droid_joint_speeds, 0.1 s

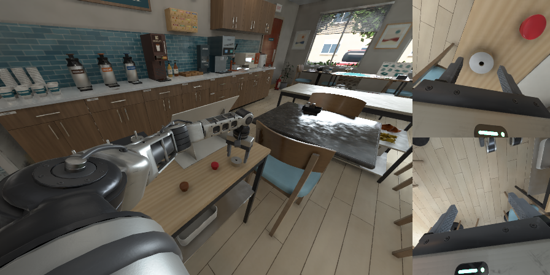R joints -6 137 42 99 -36 105 -142, 311 -256 445, 0 0 -100, 0 100 0, 110. L joints 65 40 -59 60 66 -92 28, 555 347 41, 0 0 -100, -24 97 0, 74. Torso joints 386. Base. Head 48 32. Camera 100 66 480, 57 63 -54, 74 -67 0

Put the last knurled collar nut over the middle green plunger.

[0.01, 0.00, 0.00, 0.00, 0.00, 0.00, 0.00, 0.00, -0.09, -0.04, -0.01, -0.09, -0.03, 0.13, -0.04, 0.32, 0.000, 0.000, 0.000, 0.00, 0.00, 0.00]
